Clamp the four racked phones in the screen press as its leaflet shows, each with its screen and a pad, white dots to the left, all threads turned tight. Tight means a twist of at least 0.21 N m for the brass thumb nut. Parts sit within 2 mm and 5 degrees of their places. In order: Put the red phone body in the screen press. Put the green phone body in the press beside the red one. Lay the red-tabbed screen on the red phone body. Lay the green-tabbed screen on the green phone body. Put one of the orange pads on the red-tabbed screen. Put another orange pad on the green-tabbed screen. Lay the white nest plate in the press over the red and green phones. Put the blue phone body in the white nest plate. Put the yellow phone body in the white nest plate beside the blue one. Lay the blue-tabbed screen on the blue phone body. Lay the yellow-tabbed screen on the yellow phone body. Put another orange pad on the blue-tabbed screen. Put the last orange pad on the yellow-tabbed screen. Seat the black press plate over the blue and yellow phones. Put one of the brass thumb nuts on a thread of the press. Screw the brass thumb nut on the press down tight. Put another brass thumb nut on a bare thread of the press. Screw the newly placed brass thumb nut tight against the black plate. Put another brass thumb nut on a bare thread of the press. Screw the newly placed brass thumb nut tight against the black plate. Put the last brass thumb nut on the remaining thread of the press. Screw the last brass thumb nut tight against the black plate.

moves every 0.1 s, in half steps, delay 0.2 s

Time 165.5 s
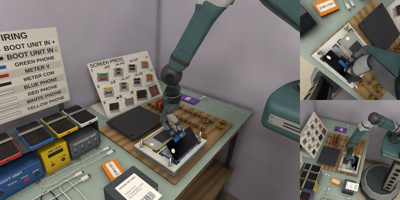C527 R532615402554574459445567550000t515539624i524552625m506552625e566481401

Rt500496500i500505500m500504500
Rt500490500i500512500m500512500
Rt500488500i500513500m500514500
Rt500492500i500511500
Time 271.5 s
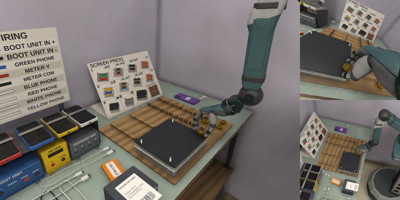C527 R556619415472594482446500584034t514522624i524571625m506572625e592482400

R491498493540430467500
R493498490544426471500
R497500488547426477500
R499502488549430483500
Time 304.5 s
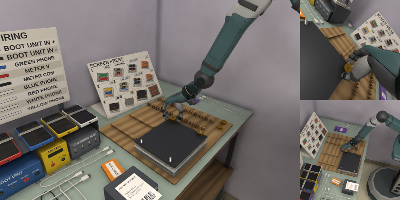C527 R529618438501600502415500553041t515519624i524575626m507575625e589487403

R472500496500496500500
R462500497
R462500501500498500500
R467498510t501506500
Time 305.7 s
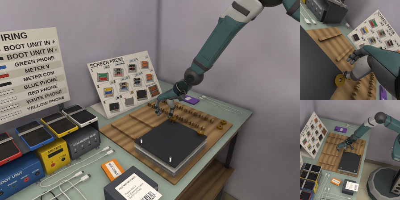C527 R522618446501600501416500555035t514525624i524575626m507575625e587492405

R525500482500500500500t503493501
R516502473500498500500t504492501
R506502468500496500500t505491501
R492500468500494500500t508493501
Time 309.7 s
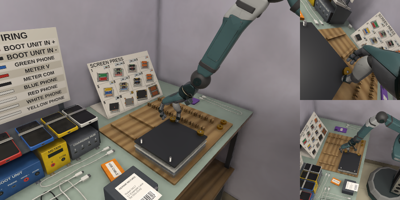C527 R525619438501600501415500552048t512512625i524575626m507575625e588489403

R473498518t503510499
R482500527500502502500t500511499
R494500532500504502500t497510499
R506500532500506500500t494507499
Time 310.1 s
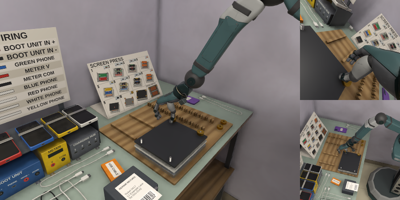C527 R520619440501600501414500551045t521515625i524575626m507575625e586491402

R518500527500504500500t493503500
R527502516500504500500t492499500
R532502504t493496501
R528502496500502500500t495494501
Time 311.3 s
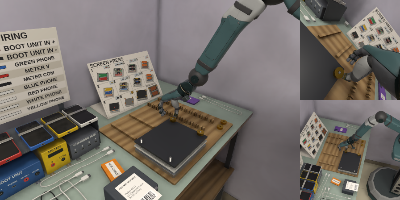C527 R526619446501600501417500556041t512518625i524575626m507575625e588491406

R510500471500496500500
R502500468500494500500t506499501
R496500478t507501501
Rt506503500
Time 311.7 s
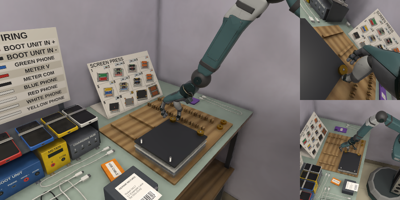C527 R528619442501600501416500554045t512515624i524575626m507575625e589489405

Rt504505500
R498498500t501505499
Rt500506499
R489500493500498500500t499506499
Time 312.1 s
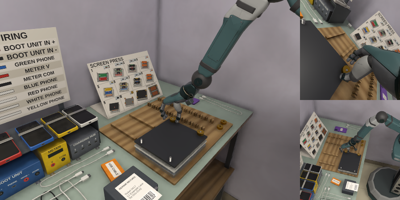C527 R527619440501600501415500553045t518515625i524575626m507575625e588489403

R481500487500496500500t499507499
R473498490500496500500t499508499
R470498496t500509499
R470498508500498502500
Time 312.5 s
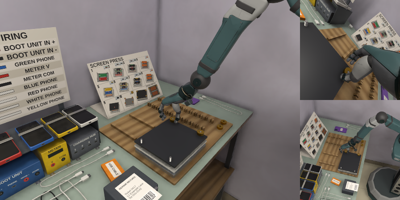C527 R525619438501600501414500552044t516515624i524575626m507575625e587489403

R475500516t498510499
R484500523500502500500
R492500529500504500500t496505500
R504500528500504500500t495502500
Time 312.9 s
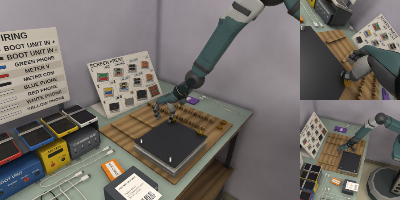C527 R520619439501600501414500551037t519522624i524575626m507575625e586491402

R512500525500504500500t497497501
R519500519500504500500t499495501
R523502514500504500500t500493501
R519502507t500493500
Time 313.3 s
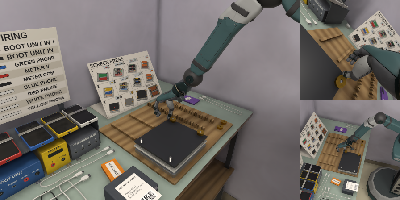C527 R521619445501600501416500554035t515525624i524575626m507575625e586492405

Rt500492500
R504500498500500500500t500491500
Rt501491501
R504500498t501491501
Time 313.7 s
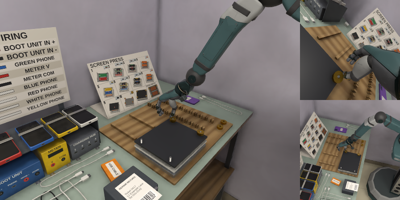C527 R523619446501600501417500555036t514523624i524575626m507575625e588492406

Rt502491501
R502498500
R497492508500502500500t503491501
R495484510504496500500
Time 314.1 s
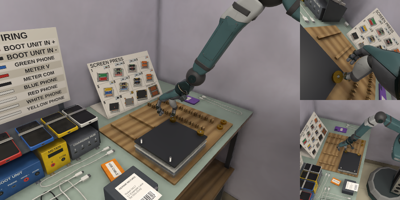C527 R523619447501600501417500555039t513521624i524575626m507575625e588492406

R502476498512484497500t503495500
R513476479522468493500t501501500
R521486460531454488500t499505500
R525496452539444487500t499506500
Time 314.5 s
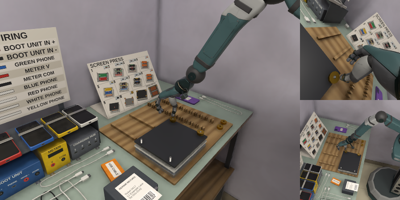C527 R523615447502600507413498549047t516513625i524575626m507575625e589490405

R525502452541444487500
R521508460535454490500
R514526477522472493500
R505534490508488495500
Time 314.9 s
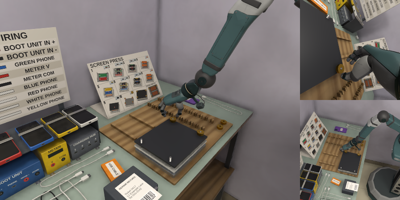C527 R528614439503594535401498512041t516518625i524575626m507575625e589485401

hold
R500506498500500500500
R502502500
hold
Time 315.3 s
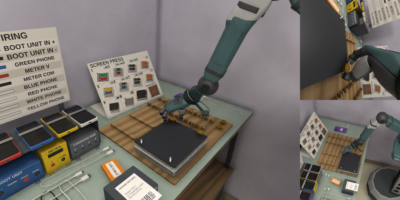C527 R529618437502591541400500504041t516519625i524574625m507575625e587488400

Rt500506500i500495500m500496501
hold
Rt499506500i500495500m500495500
Rt499505500i500495500m500494500
Rt500501500i500495500m500494500
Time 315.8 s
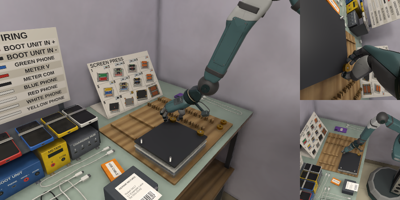C527 R529618437501591542400500504034t516523625i524572625m506572626e587488400

Ri500494500m500495500
Ri500494500m500494500
Ri500494500m500494500
Ri500494499m500499499
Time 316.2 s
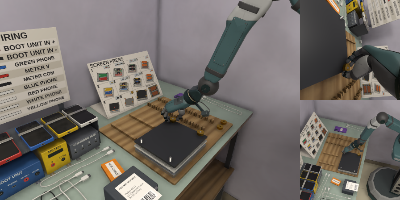C527 R529618437501591542400500504027t515524625i524566626m506565626e587488400

Rt500507498i500497499m500497498
Rt501520495i499493497m499492496
Rt502530490i498487495m499486494
Rt503533488i497484494m499484493
hold
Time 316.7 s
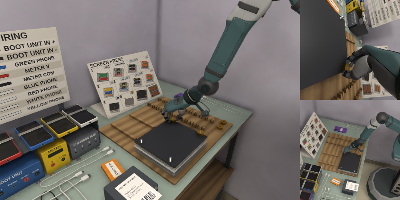C527 R529619437501591541400500504022t515526624i524563625m506562625e587488400

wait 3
R500500500498502500500
R500500502494506500500
R500500504486516501500
R500498506476526504500t504530489i498485495m499486494
R501498508472534506500t504524492i499488496m500488495
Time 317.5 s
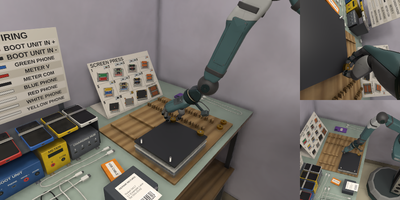C527 R529619437502592540400500506020t514527624i523563625m506562625e587488400

R501498510470538506500t504522493m500489496
R503500510470542508500
R503500510473542510500
R505500508477536512500t503524492
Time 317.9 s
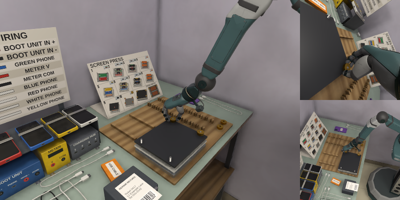C527 R529619438506598521404500528020t515527624i524563625m506562625e588487401

R504500506483528509500t503527491i497486495m499488495
R502500504t503529489i497484494m499487494
R500500502498504502500t503530489i497483494m499486494
Rt503530488m500487494
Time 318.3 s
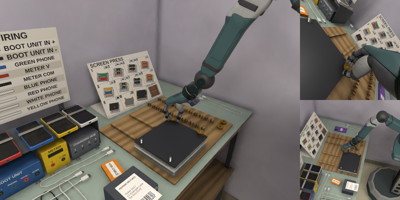C527 R530619438502600503414500551020t516527624i525563625m506561625e589487403

hold
R500500502498506502500
R502500504491518509500
R504500504483530513500
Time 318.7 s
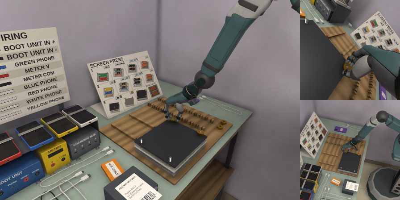C527 R530619438501600502415500553019t516528624i525563626m506560624e589487403

R504500504479538517500
R506502504479542521500t502530489i496482493m499488495
R506502504480542525500
R506502502482538525500
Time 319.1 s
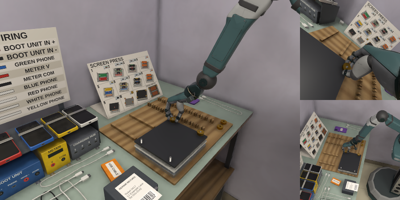C527 R530619439490599490430500571019t516528624i525563626m506560624e590488404

R506502502484534523500
R504502502487526519500
R502502500
R500502500498504504500t502531488m500490497
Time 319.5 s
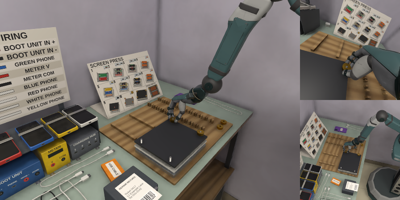C527 R531619439470594483451500587019t516528624i525563626m505559624e590488405

hold
R500500500
Rt500519494i498489496m500494498
Rt500503499i500498499m500499499
Rt500498500i500502500m500502500
Rt500497500i500504500m500504500
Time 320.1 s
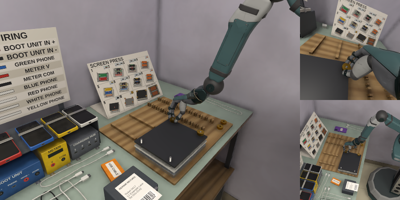C527 R531619439467593482454500589019t516527624i525563626m506559624e590489406

Rt500494500i500508500m500509501
Rt499495500i499507500m500510501
Rt499498500i499504500
Rt499501500m501503501
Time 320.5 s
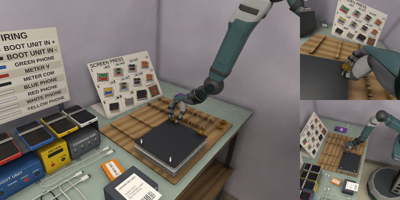C527 R531619439467593482454500589028t516523624i525568626m506564624e590489406

hold
R500500500502498500500i500499500
R498500498504492494500
R494498496511478483500
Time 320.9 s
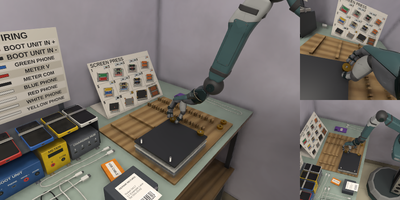C527 R531619439467593483454500589035t515522624i524572626m507571625e590489406

R490496497518460475500
R490496495530444466500
R489498493538432463500
R491498491542426467500
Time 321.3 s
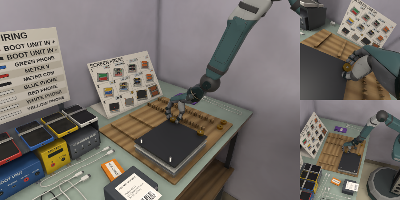C527 R530619438483598487437499577034t515522624i524571626m507571625e590488405

R493500490546426473500
R497502490549430479500
R501502488545438485500
R501502490537452491500
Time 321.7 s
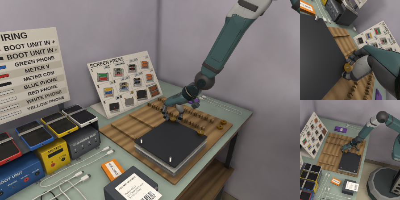C527 R529619438505599516406499534034t515522624i524571626m507571625e588487402

R502502494528468496500
R500502498514484499500
hold
hold
